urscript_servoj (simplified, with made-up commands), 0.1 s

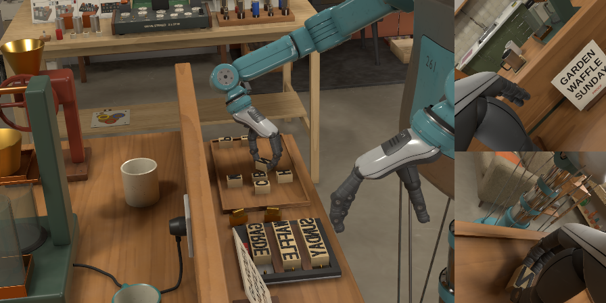R joints 31 52 -40 66 92 -94 -125, 344 -403 35, 0 0 -100, -56 83 0, 31, tips 15 24 125, 21 69 125, 4 70 125. L joints 52 84 -43 126 74 -65 28, 416 340 312, 0 0 -100, -97 26 0, 96, tips 15 12 123, 21 -106 124, 4 -106 125. Torso joints 445. Base. Camera 834 1122 853, -23 -87 -44, -96 28 -5
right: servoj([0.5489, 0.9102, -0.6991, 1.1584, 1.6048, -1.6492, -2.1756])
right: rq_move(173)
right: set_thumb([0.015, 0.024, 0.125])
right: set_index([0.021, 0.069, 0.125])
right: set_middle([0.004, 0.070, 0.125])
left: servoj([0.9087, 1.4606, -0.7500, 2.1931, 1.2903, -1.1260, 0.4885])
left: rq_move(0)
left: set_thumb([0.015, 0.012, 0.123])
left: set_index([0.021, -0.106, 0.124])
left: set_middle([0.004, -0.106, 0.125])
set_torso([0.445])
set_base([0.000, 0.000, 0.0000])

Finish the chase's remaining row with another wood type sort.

right: servoj([0.5461, 0.9432, -0.6815, 1.2225, 1.6271, -1.6684, -2.1288])
right: rq_move(211)
right: set_thumb([0.017, 0.040, 0.121])
right: set_index([0.021, 0.059, 0.123])
right: set_middle([0.005, 0.064, 0.124])
